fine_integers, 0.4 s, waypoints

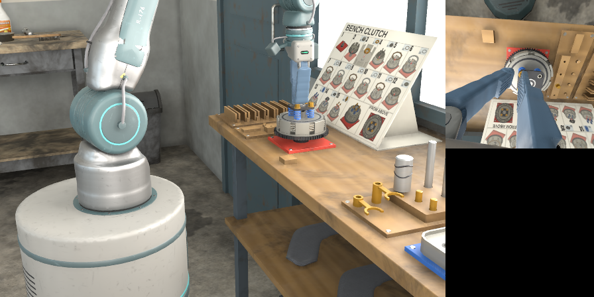R 524 27 115, 2 0 -100, 41 91 0, 13. Base. Camera -291 -1059 437, 46 83 -31, 87 -49 -3
52362,2735,11525,6515,30576,5,1260,0,0,0

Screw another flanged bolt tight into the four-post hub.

52121,2958,11118,13056,28369,19,1260,7,-66,0
